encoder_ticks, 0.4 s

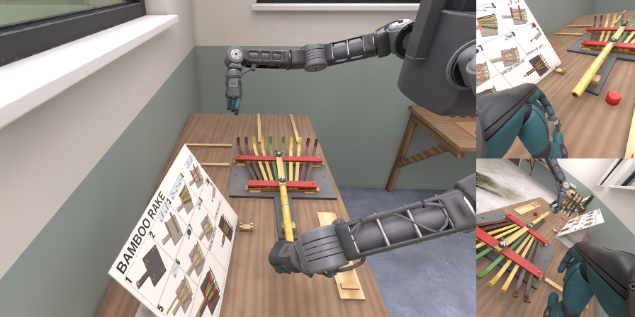R joints 68 20 -52 46 90 -84 -73, 665 -152 180, 0 0 -100, 0 100 0, 25, tips 16 19 106, 16 75 108, 6 43 74, -10 40 66. L joints 53 69 -76 68 121 -56 -47, 499 477 36, -30 -17 -94, -82 56 16, 19, tips 17 -23 107, 17 -69 108, 7 -45 64, -10 -42 58. Torso joints 397. Base. Camera 621 937 650, 3 -84 -54, -100 -4 0
2823,2276,1458,2572,3066,1088,1222,25,16,19,106,16,75,108,6,43,74,-10,40,66,2651,2831,1182,2820,3426,1415,1518,19,17,-23,107,17,-69,108,7,-45,64,-10,-42,58,397,0,0,2048

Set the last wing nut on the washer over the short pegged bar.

2823,2275,1458,2571,3066,1088,1222,25,16,19,106,16,75,108,6,43,75,-10,40,66,2784,2843,1034,3045,2881,1511,2125,4,17,-26,106,17,-65,106,7,-44,65,-10,-42,58,397,0,0,2048
